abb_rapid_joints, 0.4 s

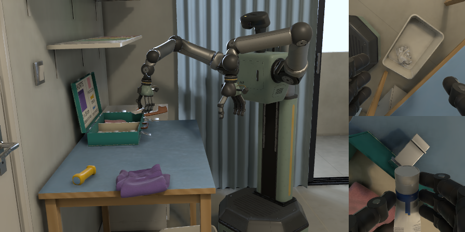R joints 127 46 -134 91 -72 16 28, 594 -392 885, 12 -9 -99, -19 98 -11, 25, tips 0 -21 144, 23 21 146, 0 21 146, -23 21 146. L joints 136 36 -124 110 -74 31 -23, 499 214 951, 1 0 -100, 100 0 1, 89, tips 0 54 145, 23 -53 147, 0 -52 147, -23 -53 147. Torso joints 589. Base. Camera 1671 1380 1352, -57 -78 -24, -80 60 -3
T_ROB_R: MoveAbsJ [127.5,45.6,-134.1,90.7,-71.7,16.4,28.2], vmax, fine, tool0;
T_ROB_R: g_MoveTo 24.8;
T_ROB_R: Set_thumb [0.0,-21.4,144.1];
T_ROB_R: Set_index [23.0,20.8,146.3];
T_ROB_R: Set_middle [0.0,21.1,146.4];
T_ROB_R: Set_ring [-23.0,21.2,145.8];
T_ROB_L: MoveAbsJ [135.6,36.5,-124.0,110.4,-73.6,31.0,-22.5], vmax, fine, tool0;
T_ROB_L: g_MoveTo 89.0;
T_ROB_L: Set_thumb [0.0,54.3,145.1];
T_ROB_L: Set_index [23.0,-52.9,146.8];
T_ROB_L: Set_middle [0.0,-52.5,147.1];
T_ROB_L: Set_ring [-23.0,-52.8,147.1];
Set_torso [588.7];
Set_base [0.0,0.0,0.0];

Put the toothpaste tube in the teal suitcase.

T_ROB_R: MoveAbsJ [126.7,45.0,-135.9,85.2,-71.0,18.9,8.2], vmax, fine, tool0;
T_ROB_R: g_MoveTo 9.9;
T_ROB_R: Set_thumb [0.0,-9.0,140.0];
T_ROB_R: Set_index [23.0,13.8,143.3];
T_ROB_R: Set_middle [0.0,13.8,144.3];
T_ROB_R: Set_ring [-23.0,14.6,144.2];
T_ROB_L: MoveAbsJ [135.6,36.5,-124.0,110.4,-73.6,31.0,-22.6], vmax, fine, tool0;
T_ROB_L: g_MoveTo 89.5;
T_ROB_L: Set_thumb [0.0,54.2,144.9];
T_ROB_L: Set_index [23.0,-52.2,146.0];
T_ROB_L: Set_middle [0.0,-52.9,147.0];
T_ROB_L: Set_ring [-23.0,-52.5,147.2];
